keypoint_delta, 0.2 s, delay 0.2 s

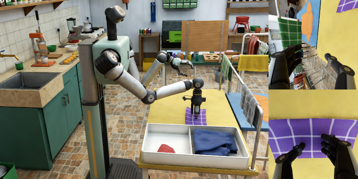R 395 841 1587, 0 100 2, 14 -2 99, 44, tips 0 -32 145, 23 30 147, 0 30 146, -23 30 147. L 398 628 1907, 85 50 -16, -50 86 9, 66, tips 0 42 145, 23 -40 147, 0 -41 147, -23 -41 147. Base. Camera 869, -1 37 93, 100 4 0

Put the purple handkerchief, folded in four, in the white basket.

R500502500500499506499499494t500504500i500495500m500496500r500495500 L500500500498504501502496500t500501500i500500500m500500500r500500500 B500500500
